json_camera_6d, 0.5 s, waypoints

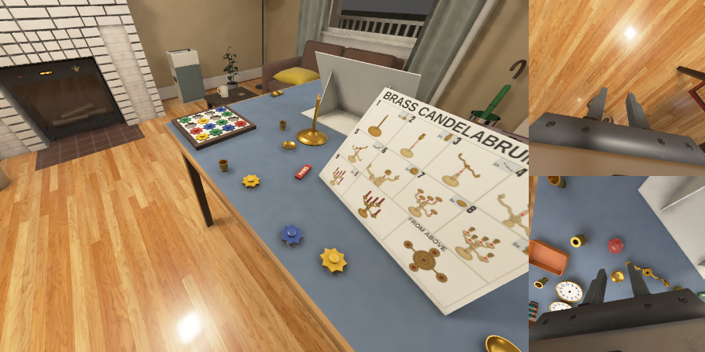R 631 -4 398, 0 74 67, -98 -12 14, 37. L -664 145 357, 0 74 67, 39 -62 68, 34. Base. Camera 449, 0 -74 -67
{"right": {"position": [0.631, -0.004, 0.398], "rotation": [-0.182, 0.663, -0.726, -0.983, -0.121, 0.136], "gripper": 0.037}, "left": {"position": [-0.664, 0.145, 0.357], "rotation": [-0.923, -0.259, 0.286, 0.386, -0.622, 0.681], "gripper": 0.034}, "base": [0.000, 0.000, 0.000]}

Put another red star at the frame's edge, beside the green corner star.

{"right": {"position": [0.633, 0.116, 0.502], "rotation": [-0.181, 0.665, -0.724, -0.983, -0.122, 0.134], "gripper": 0.037}, "left": {"position": [-0.664, 0.145, 0.357], "rotation": [-0.923, -0.258, 0.287, 0.386, -0.623, 0.680], "gripper": 0.034}, "base": [0.000, 0.000, 0.000]}
